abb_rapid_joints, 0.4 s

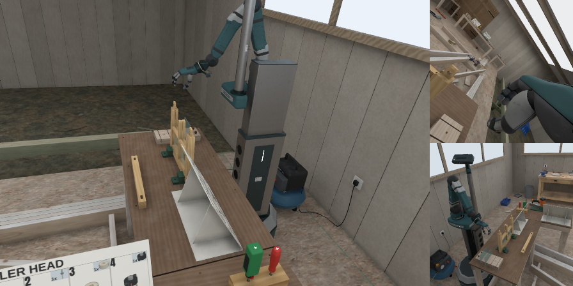R joints -77 9 145 -31 -8, 153 450 363, 16 32 -93, 9 94 34, 42, tips 15 18 124, 21 75 125, 4 76 125. Torso joints 770. Base. Camera -1460 863 929, 81 -33 -49, -34 -94 9
MoveAbsJ [-77.3,9.1,144.5,-30.8,-8.3], vmax, fine, tool0;
g_MoveTo 42.2;
Set_thumb [15.1,18.3,124.4];
Set_index [21.0,75.4,125.5];
Set_middle [4.1,75.5,125.4];
Set_torso [769.7];
Set_base [0.0,0.0,0.0];

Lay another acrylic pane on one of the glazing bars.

MoveAbsJ [-77.5,9.0,144.6,-30.8,-8.3], vmax, fine, tool0;
g_MoveTo 42.1;
Set_thumb [15.1,18.4,124.4];
Set_index [21.0,75.9,125.5];
Set_middle [4.1,75.6,125.5];
Set_base [34.9,0.0,0.0];
